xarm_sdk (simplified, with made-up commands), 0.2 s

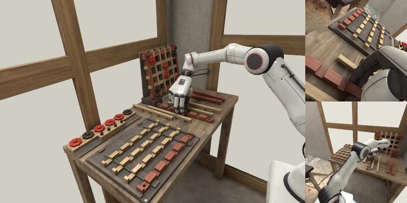R 635 -205 26, 0 0 -100, 8 100 0, 29, tips 21 42 176, 34 92 178, 9 91 178, -14 58 94, -30 56 85. Base. Camera 286 625 524, 50 -75 -44, -84 -53 -6
arm.set_servo_cartesian([635.3, -204.9, 26.0, -179.8, -0.2, 175.6])
arm.set_gripper_position(178)
arm.move_thumb(21.4, 41.8, 176.3)
arm.move_index(33.7, 92.2, 178.3)
arm.move_middle(9.4, 91.2, 177.7)
arm.move_ring(-14.0, 57.5, 93.5)
arm.move_little(-30.2, 55.7, 84.9)
base.move(0.0, 0.0, 0.0)

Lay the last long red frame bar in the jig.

arm.set_servo_cartesian([635.5, -204.9, 25.6, -179.7, -0.2, 175.6])
arm.set_gripper_position(164)
arm.move_thumb(21.4, 43.8, 176.3)
arm.move_index(33.7, 88.2, 178.3)
arm.move_middle(8.4, 89.2, 177.7)
arm.move_ring(-14.1, 57.5, 93.1)
arm.move_little(-29.9, 55.8, 85.0)
